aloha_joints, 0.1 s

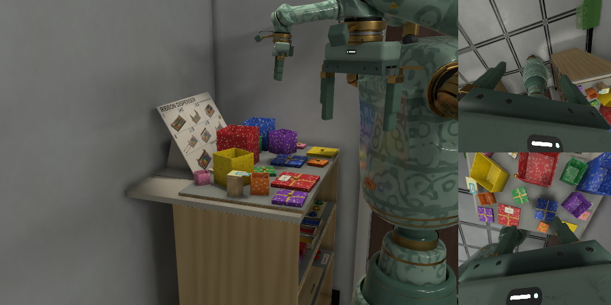R joints 34 136 -22 117 160 -90 38, 309 -458 356, 11 3 -99, -12 -99 -4, 72. L joints 144 72 -106 110 -125 145 -167, 379 379 367, 1 0 -100, 50 -86 0, 110. Torso joints 316. Base. Camera 664 1004 502, -11 -95 -28, -99 12 -3
[2.520, 1.257, -1.850, 1.923, -2.174, 2.533, -2.917, 1.00, 0.598, 2.374, -0.380, 2.047, 2.785, -1.579, 0.666, 0.65, 0.316, 0.000, 0.000, 0.000]

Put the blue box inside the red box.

[2.519, 1.257, -1.850, 1.924, -2.174, 2.532, -2.915, 1.00, 0.742, 2.315, -0.518, 1.966, 2.738, -1.616, 0.668, 0.65, 0.317, 0.000, 0.000, 0.000]
